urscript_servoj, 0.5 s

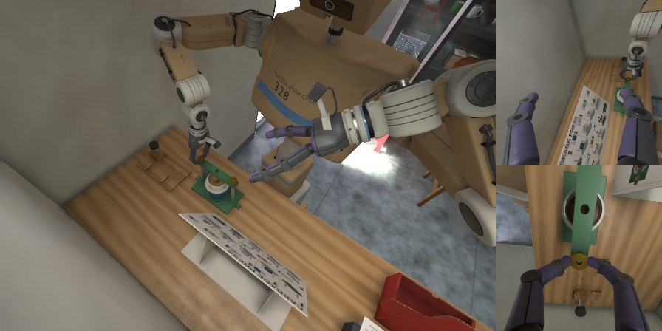R joints 95 24 -108 109 -73 -1 161, 347 -188 181, 0 0 -100, 97 23 0, 22, tips 0 -19 145, 0 19 146. L joints 105 44 -47 123 -83 6 -159, 407 129 559, 54 -61 -58, -83 -49 -26, 126, tips 0 75 146, 0 -74 147. Torso joints 668. Base. Camera 648 287 902, -46 -37 -81, -71 69 9
servoj([1.6563, 0.4189, -1.8879, 1.9021, -1.2780, -0.0204, 2.8018]) # right
rq_move(211) # right
set_thumb([0.000, -0.019, 0.145]) # right
set_index([0.000, 0.019, 0.146]) # right
servoj([1.8301, 0.7728, -0.8255, 2.1548, -1.4484, 0.1103, -2.7684]) # left
rq_move(0) # left
set_thumb([0.000, 0.075, 0.146]) # left
set_index([0.000, -0.074, 0.147]) # left
set_torso([0.668])
set_base([0.000, 0.000, 0.0000])

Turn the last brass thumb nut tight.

servoj([1.6561, 0.4184, -1.8883, 1.9025, -1.2769, -0.0213, 2.7986]) # right
rq_move(189) # right
set_thumb([0.000, -0.026, 0.146]) # right
set_index([0.000, 0.023, 0.146]) # right
set_base([0.000, 0.000, -0.0001])
